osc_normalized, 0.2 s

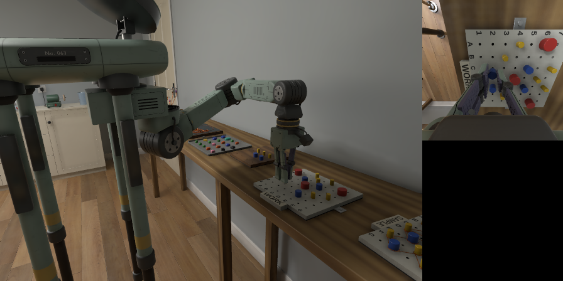R 523 -259 62, 0 0 -100, 100 -2 0, 16. Base. Camera 6 -788 383, 44 86 -28, 88 -46 -4

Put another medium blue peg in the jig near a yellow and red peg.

[-0.001, -0.004, -0.009, 0.000, 0.000, 0.000, 0.99, 0.000, 0.000, 0.000]
